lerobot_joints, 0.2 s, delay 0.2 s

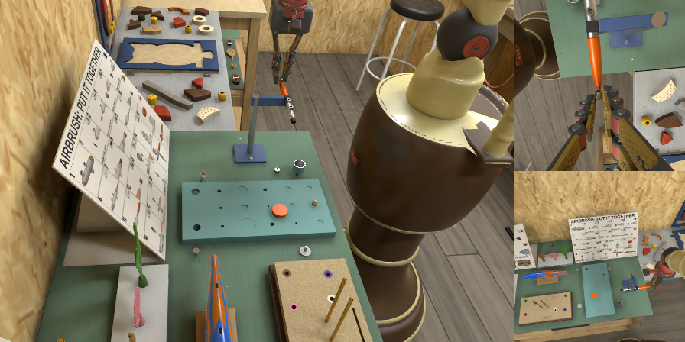R joints 7 -2 23 119 -4 39 87, 439 -60 187, 0 -5 -100, 100 -1 0, 10. Torso joints 256. Base. Camera 635 854 713, -13 -72 -68, -99 9 10
{"j1.pos": 6.6, "j2.pos": -2.1, "j3.pos": 22.7, "j4.pos": 119.4, "j5.pos": -4.2, "j6.pos": 39.5, "j7.pos": 87.3, "grip.pos": 7, "t1.pos": 256.3, "forward.pos": 0.0, "left.pos": 0.0, "turn_left.pos": 0.0}

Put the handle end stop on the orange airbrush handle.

{"j1.pos": 3.0, "j2.pos": -2.5, "j3.pos": 23.3, "j4.pos": 119.6, "j5.pos": -12.4, "j6.pos": 39.3, "j7.pos": 94.8, "grip.pos": 5, "t1.pos": 256.3, "forward.pos": 0.0, "left.pos": -0.1, "turn_left.pos": 0.0}
